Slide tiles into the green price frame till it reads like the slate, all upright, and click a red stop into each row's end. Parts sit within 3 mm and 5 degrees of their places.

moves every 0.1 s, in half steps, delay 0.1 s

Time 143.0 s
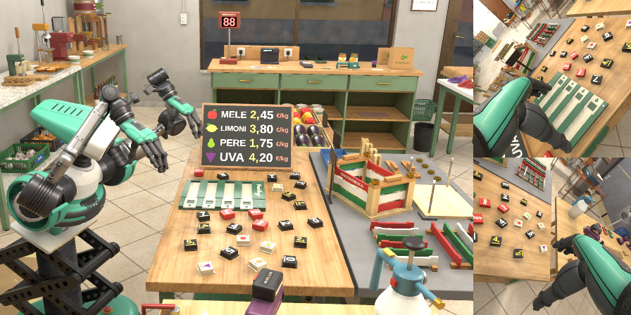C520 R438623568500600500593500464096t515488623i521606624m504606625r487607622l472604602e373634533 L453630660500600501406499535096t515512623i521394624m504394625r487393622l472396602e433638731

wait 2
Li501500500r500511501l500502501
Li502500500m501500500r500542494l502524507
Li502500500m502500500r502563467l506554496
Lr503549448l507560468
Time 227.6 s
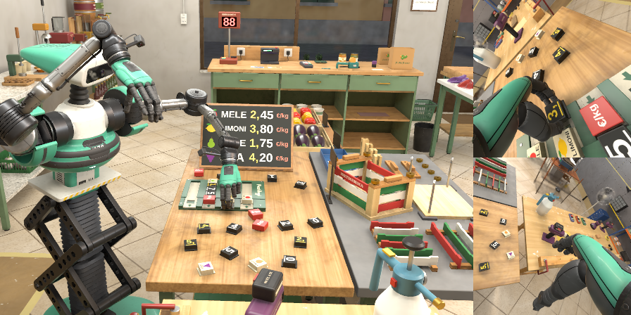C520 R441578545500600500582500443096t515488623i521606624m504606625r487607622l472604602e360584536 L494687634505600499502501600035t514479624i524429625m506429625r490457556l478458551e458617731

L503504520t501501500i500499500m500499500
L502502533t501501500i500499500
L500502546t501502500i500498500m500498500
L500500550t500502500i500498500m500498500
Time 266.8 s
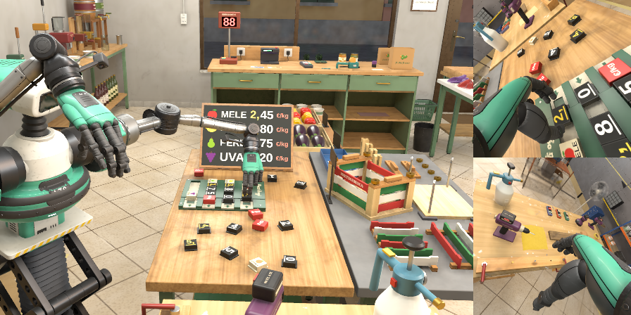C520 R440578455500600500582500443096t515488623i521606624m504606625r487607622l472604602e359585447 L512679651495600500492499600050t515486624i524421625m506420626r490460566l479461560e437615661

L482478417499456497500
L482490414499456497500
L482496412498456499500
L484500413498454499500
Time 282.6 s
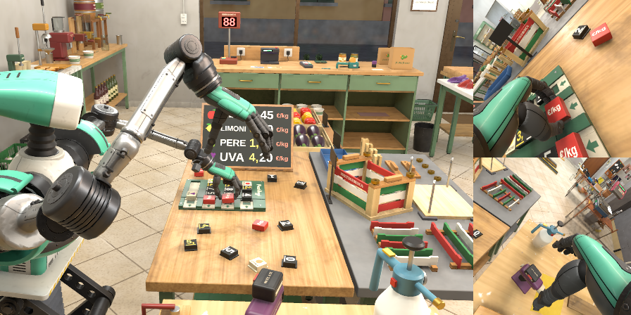C520 R504578475500600500600500500096t515488623i521606624m504606625r487607622l472604602e442584422 L495685644511599509401511502039t516479624i524425625m506425625r490457556l478458551e385613643

L492504493
L495502497494500506500
L499504502488500514500
L503504504485500515500
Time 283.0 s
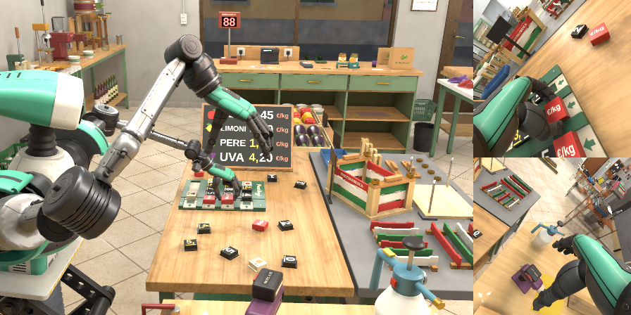C520 R504578475500600500600500500096t515488623i521606624m504606625r487607622l472604602e442584422 L494686644508599506400508502039t515478624i524425625m506425626r490457556l478458551e386613643

L504504505489500512500
L503506502493500508500
L502510501
L500510500
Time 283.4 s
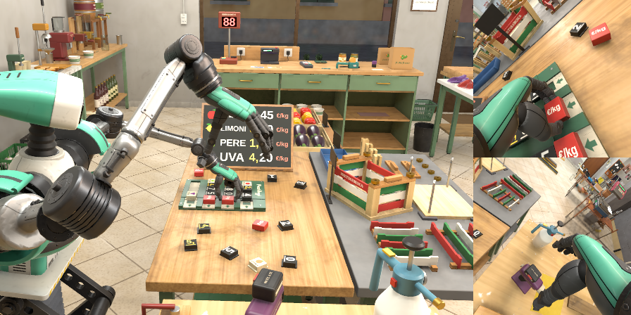C520 R504578475500600500600500500096t515488623i521606624m504606625r487607622l472604602e442584422 L495687644500600499400500501039t515479624i524425625m507425626r490457556l478458551e390615643

hold
hold
L500502500
L500498500
L500494500
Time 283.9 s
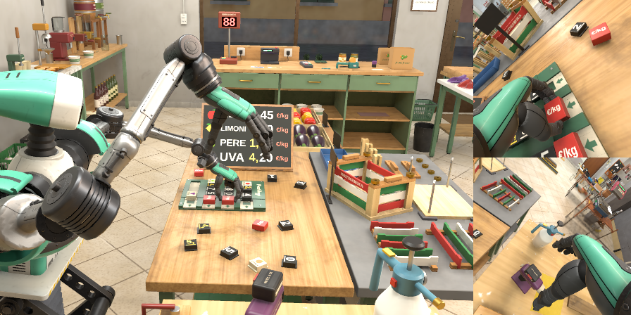C520 R504578475500600500600500500096t515488623i521606624m504606625r487607622l472604602e442584422 L495687644500600499400500501039t515479624i524425625m507425625r490457556l478458551e390615643

L500492500
L500492500
Lt502481495i499510498
hold
Lt502482496
Lt502486497i499508499m499507498
L500494500t500495499i500503499m500502499
L500496500t500501500i500499500m500499500
Lt500501500i500498500m500499500
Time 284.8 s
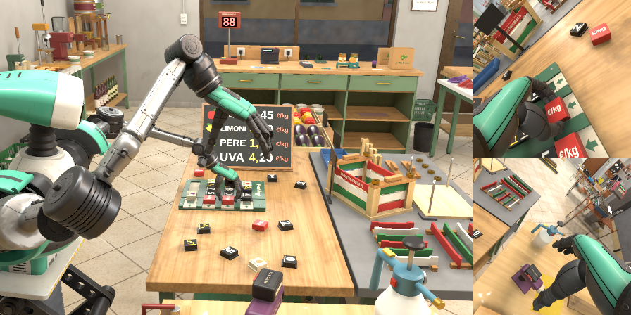C520 R504578475500600500600500500096t515488623i521606624m504606625r487607622l472604602e442584422 L495687645500600499400500501041t515480624i524425625m507424625r490457556l478458551e390615643

Lt500501500i500498500m500498500
Lt500501500i500497500m500497500
Lt500505500i500496500m500495500r500501501l500501501
Li500498500m500498500r500500503l500500503
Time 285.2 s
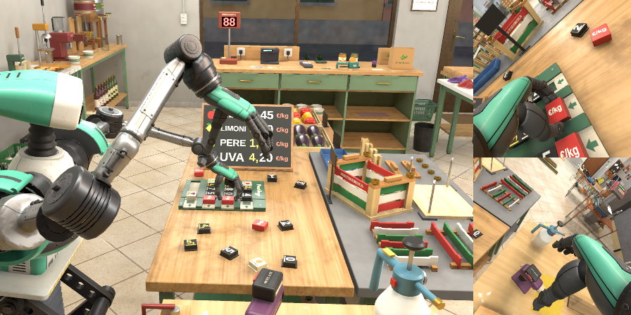C520 R504578475500600500600500500096t515488623i521606624m504606625r487607622l472604602e442584422 L495687645500600499400500501046t515482624i524422625m507421626r490457556l478458551e390615643

Lr500501504l500501504
L498494499r500503505l501503504
L498482499r500503504l501502504
L497464496500508500500r500502504l501501503
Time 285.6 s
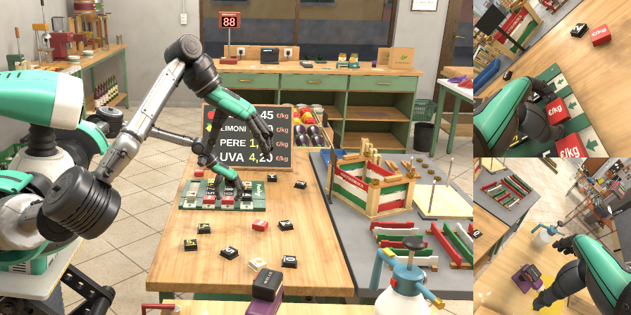C520 R504578475500600500600500500096t515488623i521606624m504606625r487607622l472604602e442584422 L495686645500600499400500501052t515486624i524420625m507420626r490460561l478461556e390615643

L494446490500520500500r500500502
L490440474500534500500t500501500i500499500m500499500r500500502l500500502
L483442452500548500500
L477450434500558500500r500499502
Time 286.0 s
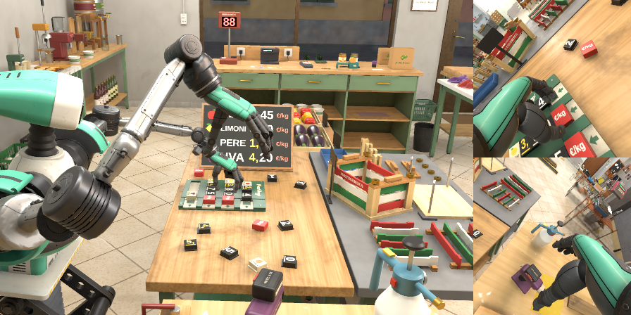C520 R504578475500600500600500500096t515488623i521606624m504606625r487607622l472604602e442584422 L493675640500600499402500520052t515487624i524420625m507420626r490461565l478461559e387613643

L472458427500560500500
L470470422499560502500
L471482417499560502500
L471500417500560500500
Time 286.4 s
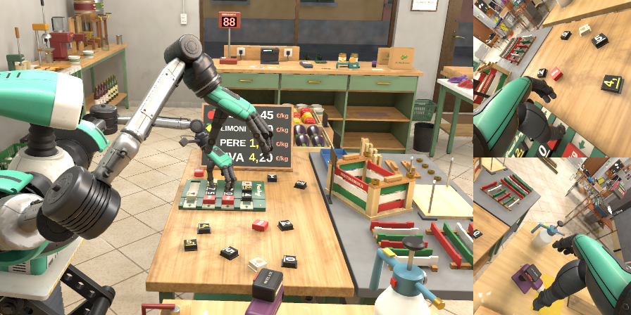C520 R504578475500600500600500500096t515488623i521606624m504606625r487607622l472604602e442584422 L487667625500600500420500560053t515487624i524419625m507419626r490460566l478461559e386612643

L471516420500560500500
L473532421501560503500
L474542424501560503500
L476544432500554500500
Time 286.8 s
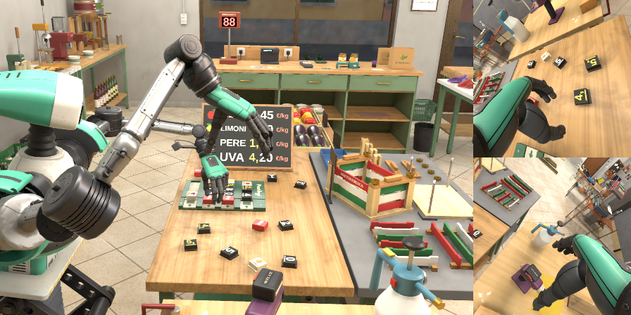C520 R504578475500600500600500500096t515488623i521606624m504606625r487607622l472604602e442584422 L481671607500600501454499589053t515487624i524419625m507419626r490460566l478461559e390614643

L478540442498548499500
L483530456500536500500
L489520471500524500500
L493510484500514500500
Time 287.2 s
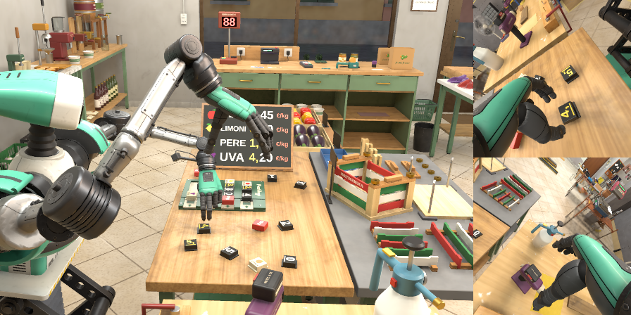C520 R504578475500600500600500500096t515488623i521606624m504606625r487607622l472604602e442584422 L477679596500600500485500599053t515487624i524419625m507419626r490460566l478461559e397617642

hold
hold
hold
L500514500
L500530500500498500500
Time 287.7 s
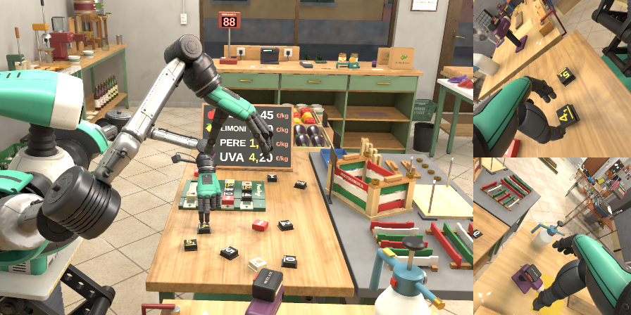C520 R504578475500600500600500500096t515488623i521606624m504606625r487607622l472604602e442584422 L476679595500600500489500599053t515487624i524419625m507419626r490460566l478461559e398618642

L500540500
L499542502t500497500i500503500m500503500
L500534500t500491500i500508500m500509500
L500524500t500497500i500501500m500501500
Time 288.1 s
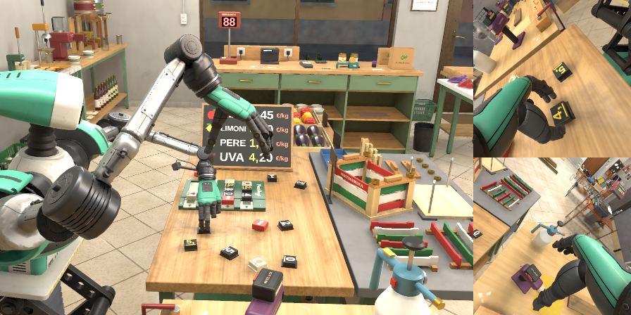C520 R504578475500600500600500500096t515488623i521606624m504606625r487607622l472604602e442584422 L476687595500600500488500599052t515487624i524420625m507420626r490460566l478461559e399619642

L500512500500500500500t500491499i499504500m500504499r500500498l501500499
Lt500498500i500504500m500505500r499500500l501500500
L498500499t500497500m500505500
Li500501500m500501500r500500501
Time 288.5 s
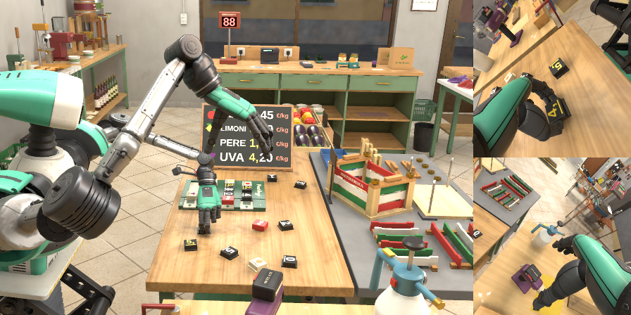C520 R504578475500600500600500500096t515488623i521606624m504606625r487607622l472604602e442584422 L476691595500600500488500599038t515479624i524426625m507426625r490460565l479461559e400620642

Lt501489498i499503499m500502498r500500498l500500499
Lt502481496i499507499m499506498r500500497l500500497
Lt502479495i499509498m499509497r500500497l501500497
L500488500i499510498r500500497l501499497
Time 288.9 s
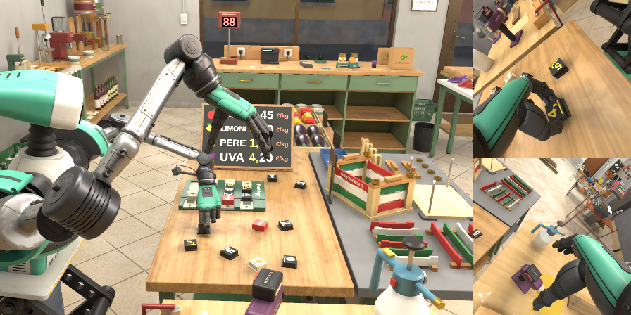C520 R504578475500600500600500500096t515488623i521606624m504606625r487607622l472604602e442584422 L476691595500600500488500599036t515477624i523427625m506426625r490460564l479461558e400620642

L499474502t501480495i499512498m500511497r500500497
L496452507500502500500r500500497l500500498
L493436517500504500500r500500497l500500498
L481438547500506500500
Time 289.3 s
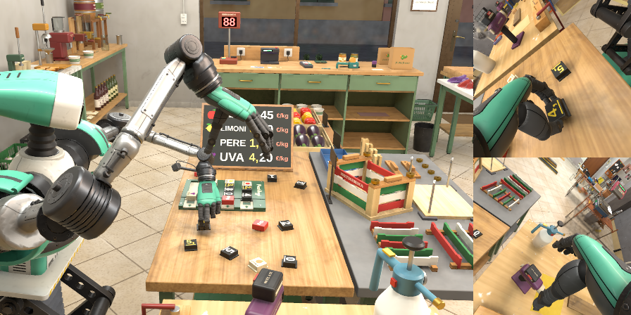C520 R504578475500600500600500500096t515488623i521606624m504606625r487607622l472604602e442584422 L476685596500600500488500599035t515477624i523427626m506427625r490460561l479460555e399619642

L471452577500506500500r500499497l500499498
L463472596500508500500
L461490602500508500500
L461504602499508502500i499510498r500499499l500499499e471494502
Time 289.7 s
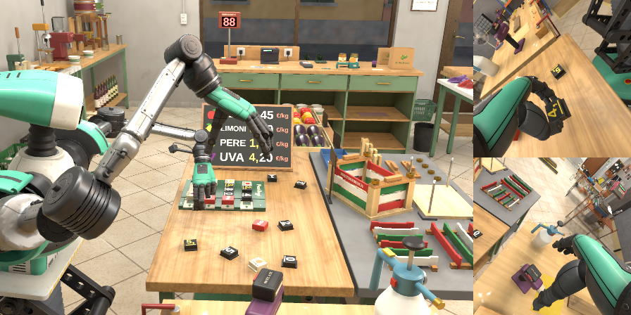C520 R504578475500600500600500500096t515488623i521606624m504606625r487607622l472604602e442584422 L470675610501600500493500600035t515477624i523427626m506427625r490459557l478459552e391614643

L462512598499508502500e478498502
L466520586502506501500e490500501
L473522572502506501500t502480495r500499499e496500500
L481524547
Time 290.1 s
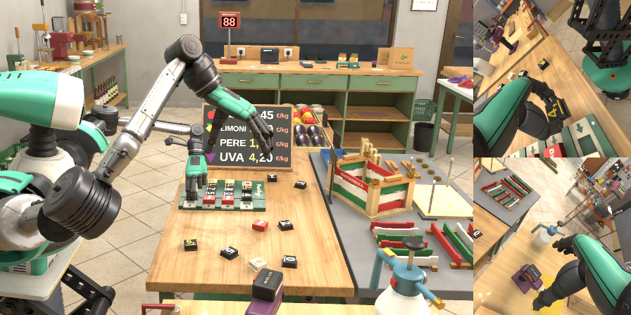C520 R504578475500600500600500500096t515488623i521606624m504606625r487607622l472604602e442584422 L462677631500600499498501600035t515477624i523427626m506427625r490458557l478458551e386613643

L490518526502502501500
L496508511
hold
hold
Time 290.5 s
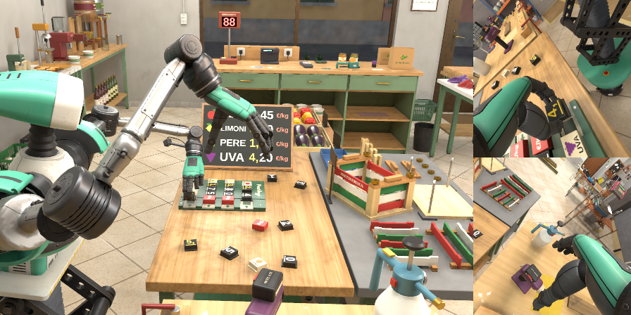C520 R504578475500600500600500500096t515488623i521606624m504606625r487607622l472604602e442584422 L460681638500600500500500600035t515477624i523427626m506427625r490458556l478458551e386613643

L502518505499500493500
L504536509499502486500
L503532506
L499518502
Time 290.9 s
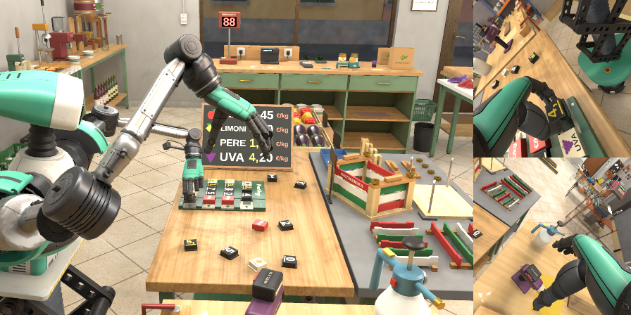C520 R504578475500600500600500500096t515488623i521606624m504606625r487607622l472604602e442584422 L460685639505600499501500600035t515477624i523427626m506427625r490458556l478458551e386613643

L496508500
L493502501500500504500
L497502501500500512500
L503504504500500516500t501485496i499508498m500507498
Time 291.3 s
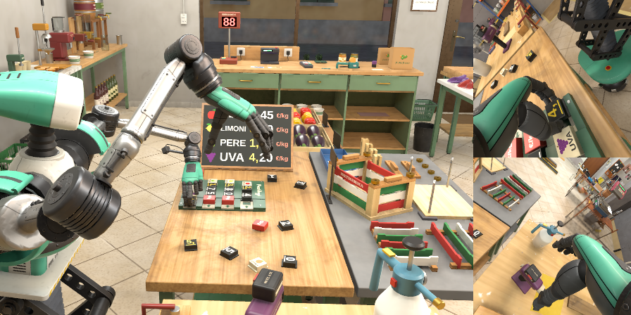C520 R504578475500600500600500500096t515488623i521606624m504606625r487607622l472604602e442584422 L460687639505600499501501600035t515477624i523427626m506427625r490458556l478458551e386613643

L503504511500500512500t501495499i500503499m500502499
L503504520500500504500t500501500i500499500m500499500
L502504533t500501500i500499500m500499500
L500502546t500502500i500498500m500499500
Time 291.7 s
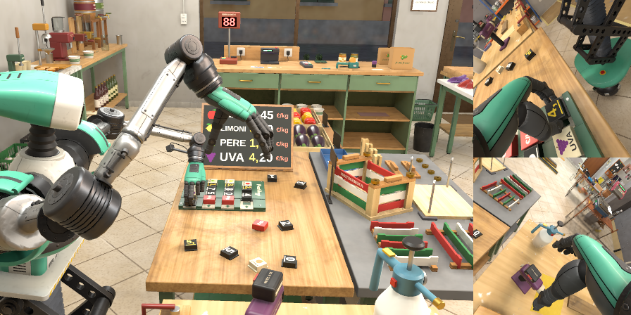C520 R504578475500600500600500500096t515488623i521606624m504606625r487607622l472604602e442584422 L460688642497600499501501600037t515478624i523426625m507426625r490458556l478458551e391616643

L500502550t500502500i500498500m500498500
L501502547t500506500i500495500m500495500r500501501l500501501
L501500535i500497500r500503503l500502504
L501498519m500498500r500501506l500501503
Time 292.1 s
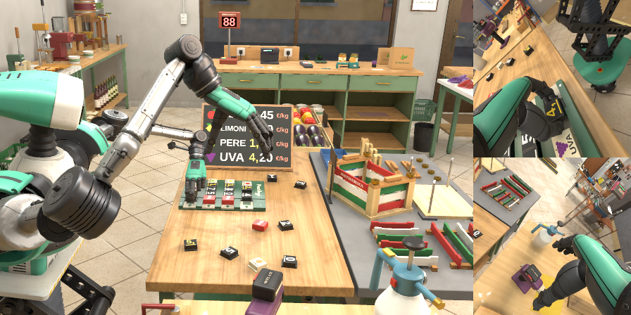C520 R504578475500600500600500500096t515488623i521606624m504606625r487607622l472604602e442584422 L460688652497600499501501600043t515481624i523423625m507423625r490458556l478459552e395617643

Lr500501505l501502503
L499498497l501501504
Lr500500502
Lr500500502l500499503
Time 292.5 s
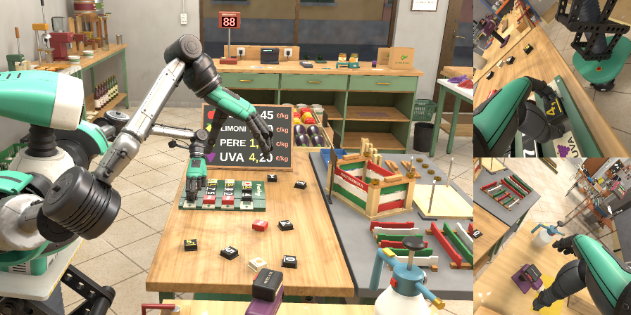C520 R504578475500600500600500500096t515488623i521606624m504606625r487607622l472604602e442584422 L460688654497600499501501600049t515485624i523421625m507421625r490460562l479461556e396618643

L500498500r500500502l500500502
Lr500500502
hold
Lr500500501
L500492500
L500480500
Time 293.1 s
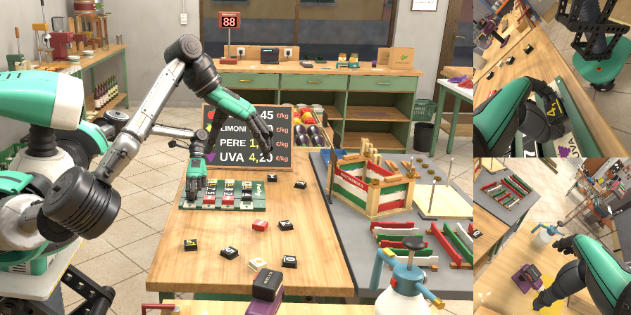C520 R504578475500600500600500500096t515488623i521606624m504606625r487607622l472604602e442584422 L460688654497600499501501600049t515485624i523421625m507421625r490460565l478461560e396618643

L504464497500494500500
L511446492500482500500
L532440479500468500500t500501500i500499500
L559452464498456499500
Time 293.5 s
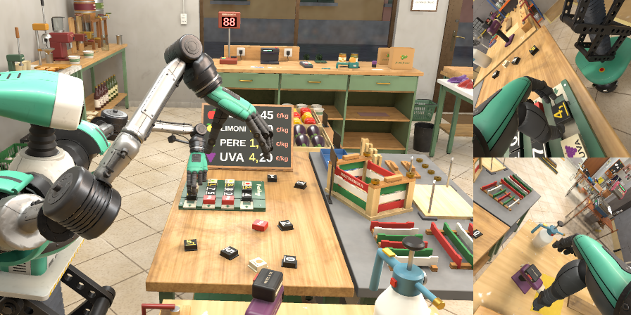C520 R504578475500600500600500500096t515488623i521606624m504606625r487607622l472604602e442584422 L462681653497600499495500600049t515485624i523421625m507421625r490460566l478461560e393616643

L576468453498448499500
L586482449500446500500
L588492449501446498500
L589496447499446497500
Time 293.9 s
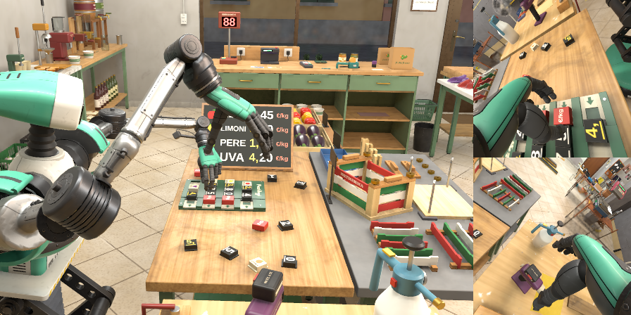C520 R504578475500600500600500500096t515488623i521606624m504606625r487607622l472604602e442584422 L477673644497600499460500592050t515486624i523421625m507421625r490460566l478461560e394615643

L588498446499446497500
L587500448501446498500
L588500446501446498500
L589500447501446498500e543504492
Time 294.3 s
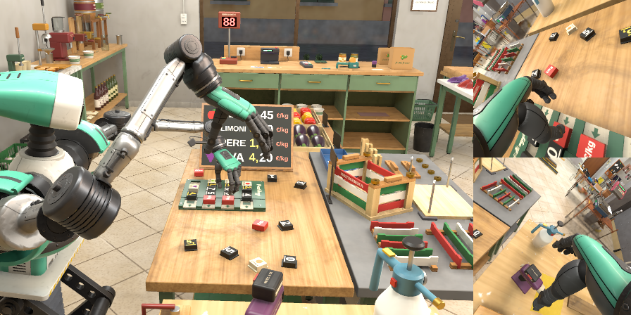C520 R504578475500600500600500500096t515488623i521606624m504606625r487607622l472604602e442584422 L495673633498600498427500569050t515486624i523421625m507421625r490460566l478461560e399617642

L589500447501446498500
L589498447502446497500
L586502445501446498500
L588502446503446499500
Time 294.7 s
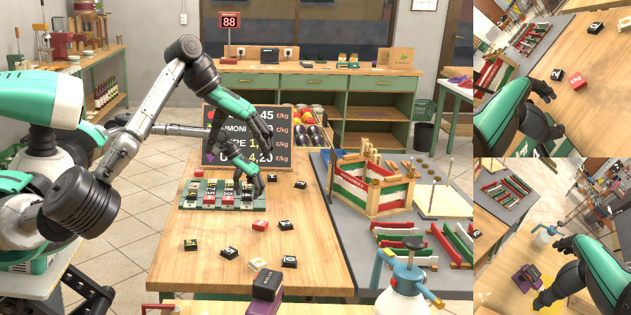C520 R504578475500600500600500500096t515488623i521606624m504606625r487607622l472604602e442584422 L515673621499600498406500535050t515486624i523421625m507421625r490460566l478461560e410619639

L589506447503446499500
L588510446503446499500
L581516449503448499500
L570522457503454499500
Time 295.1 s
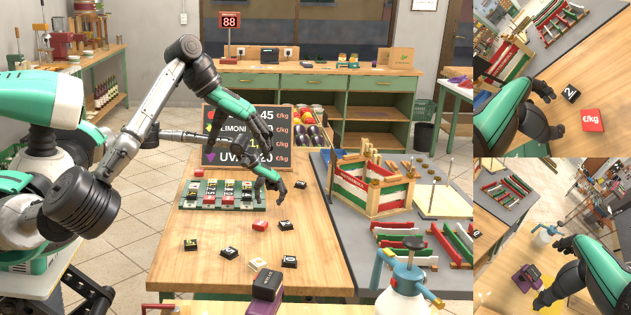C520 R504578475500600500600500500096t515488623i521606624m504606625r487607622l472604602e442584422 L533674610499600499400499495050t515486624i523420625m507421625r490460566l478461560e427621631

L552522469503466499500
L531518481503478499500
L517512491503488499500
hold
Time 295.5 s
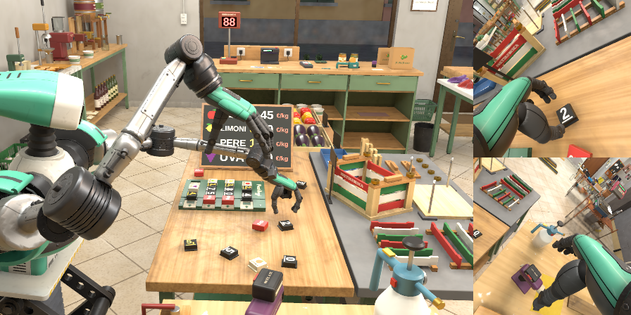C520 R504578475500600500600500500096t515488623i521606624m504606625r487607622l472604602e442584422 L545678603500600499405500470050t515486624i523420625m507421625r490460566l478461560e440623620

L500502500
hold
hold
hold
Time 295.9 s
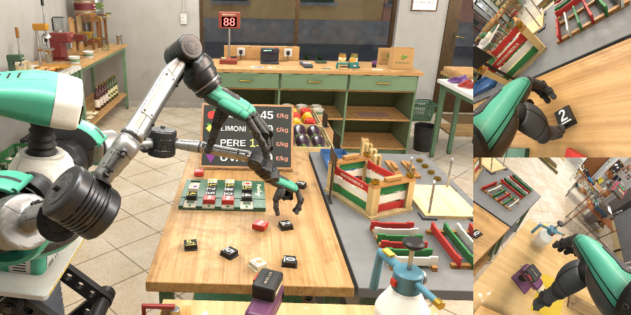C520 R504578475500600500600500500096t515488623i521606624m504606625r487607622l472604602e442584422 L546679602500600500405500468050t515486624i523420625m507421625r490460566l478461560e441624619

L500518500500498500500
L502534501
L502544501
L500542500t500497500i500503500m500502500e503510495
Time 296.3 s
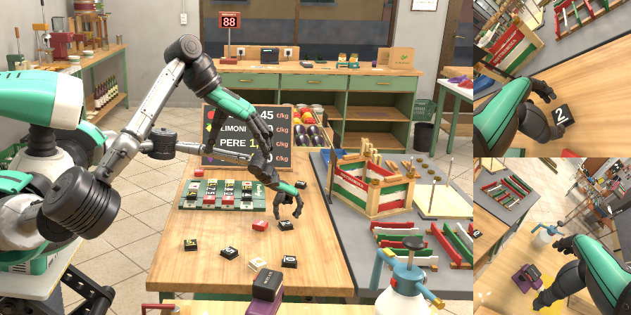C520 R504578475500600500600500500096t515488623i521606624m504606625r487607622l472604602e442584422 L546684603500600500406500467050t515486624i523420625m507421625r490460566l478461560e441625618

L500534500t500491500i500508500m500508500
L500520500t500498500i500501500m500501500
L498512499t501491499i500504499m500504499r500499499l500500499
L500506500t500498500i500504500m500504500r500500501l501500500
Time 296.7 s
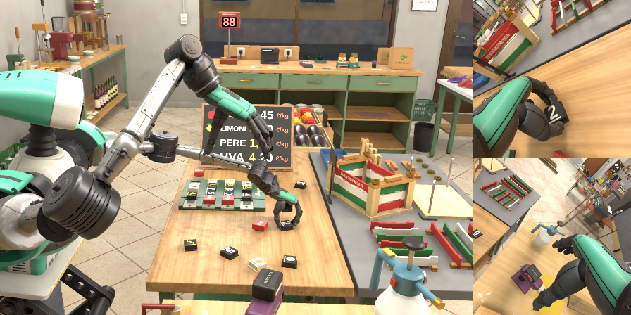C520 R504578475500600500600500500096t515488623i521606624m504606625r487607622l472604602e442584422 L546690603500600500406500467041t515481624i523425625m507425625r490460566l478461560e441627617

Lt500497500
Lt500502500i500499500m500499500
Lt501492498i500502499m500501499r500500499l500500499
Lt501484496i499506498m499505498r500500497l500500498
L500498500t501480495i499510498m499509497l500500497
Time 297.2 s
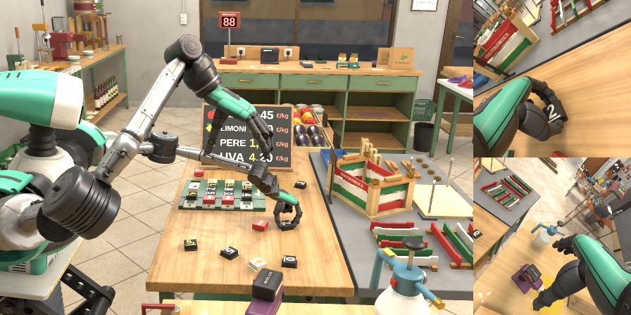C520 R504578475500600500600500500096t515488623i521606624m504606625r487607622l472604602e442584422 L546691602500600500406500467034t515476623i524428625m507427625r491460566l479461559e441628617

L500486500t501483496r500500497
L497470501t502483496i499510498m500510497r500500497l501499497
L488446505500504500500i499510498m500510498r500500497
L474430510500506500500t502482496m500509498r500500497l501499498
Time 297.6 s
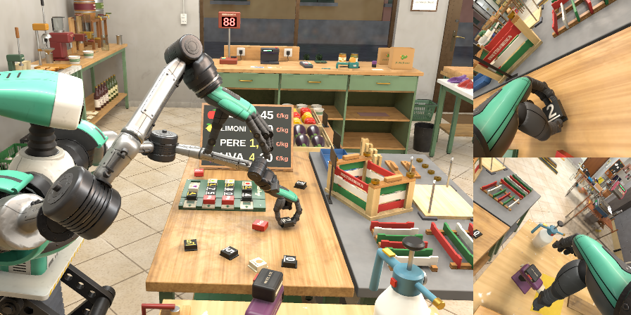C520 R504578475500600500600500500096t515488623i521606624m504606625r487607622l472604602e442584422 L546687603500600500405500467032t515475623i523428625m506429624r491460562l479461555e441627618

L441434524500508500500r499500497l500500498
L409452536500512500500
L391472544499512502500t501482495r500499498l500500498e396474575
L385486546499512502500
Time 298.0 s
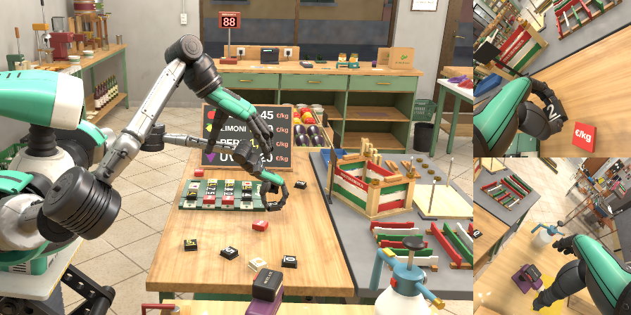C520 R504578475500600500600500500096t515488623i521606624m504606625r487607622l472604602e442584422 L531674609501600501403501474032t515476624i523429625m506429625r490460559l479460553e429622629

L385496546499512502500
L385500546499514502500r499499499l500499499
L384502548499514502500
L384500548499512502500
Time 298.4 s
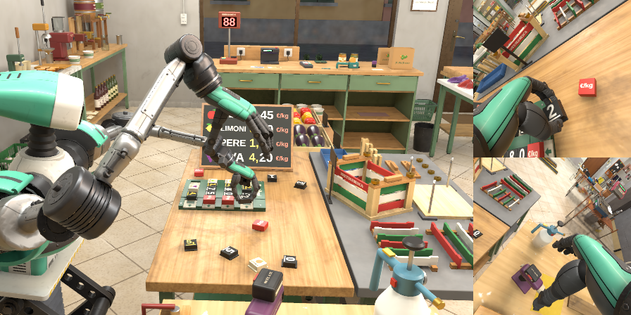C520 R504578475500600500600500500096t515488623i521606624m504606625r487607622l472604602e442584422 L507674618501600501401501483032t515476624i523429625m506429625r490459557l479459552e405618641

L384502548499512502500r500499499l500499499
L384504548499512502500
L383510545499512502500
L388514545499514502500e388478474
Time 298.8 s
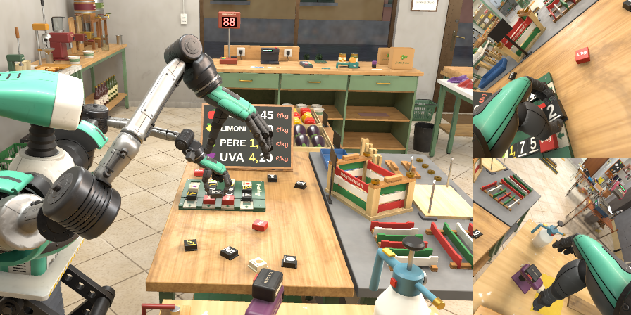C520 R504578475500600500600500500096t515488623i521606624m504606625r487607622l472604602e442584422 L482674629501600501400501492032t515476624i523429625m506429625r490458556l478458551e378612643

L401522541499512502500e408486472
L420528533499508502500e434488475
L446528523499506502500e461492483
L470520513
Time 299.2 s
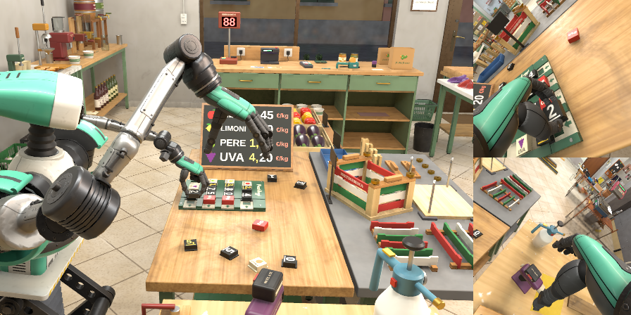C520 R504578475500600500600500500096t515488623i521606624m504606625r487607622l472604602e442584422 L462679636500600500400500499032t515476624i523429625m506429625r490458556l478458551e358608637

L488512505
hold
L498500499
hold
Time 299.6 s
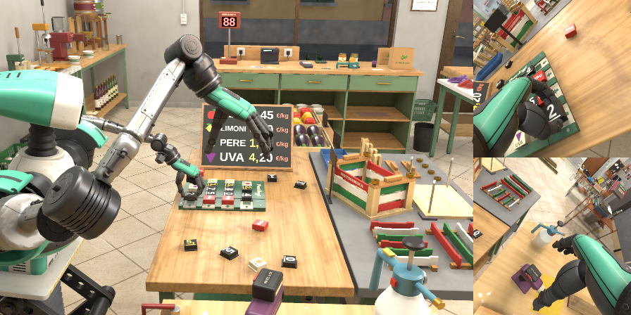C520 R504578475500600500600500500096t515488623i521606624m504606625r487607622l472604602e442584422 L460681637500600500400500500032t515476624i523429625m506429625r490458556l478458551e356607636

L499502502501502498500
L498516503501504489500
L497528505503504483500
L498526503502502488500
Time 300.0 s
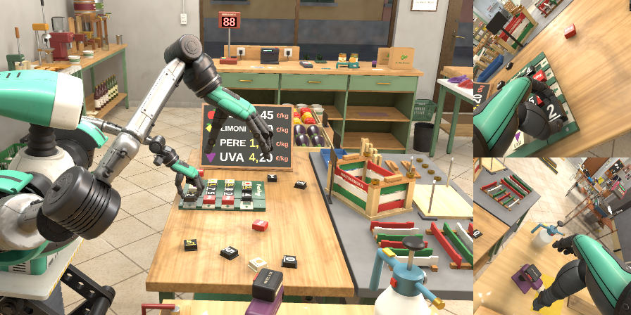C520 R504578475500600500600500500096t515488623i521606624m504606625r487607622l472604602e442584422 L460683638505600501400505502032t515476624i523429625m506429625r490458556l478458551e355607635

L497516501
L496508500501500503500
L493504501502500505500
L499502502500500512500t500482495r500499500
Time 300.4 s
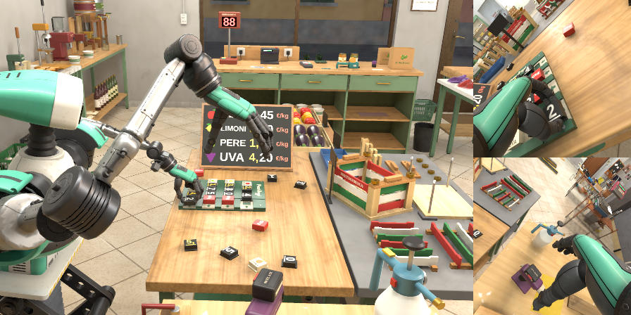C520 R504578475500600500600500500096t515488623i521606624m504606625r487607622l472604602e442584422 L459686638507600502400507503032t515475624i523429625m506429625r490458556l478458551e354607635

L502504505500500516500
L502504513499500511500
L504502518500500504500
L502500526
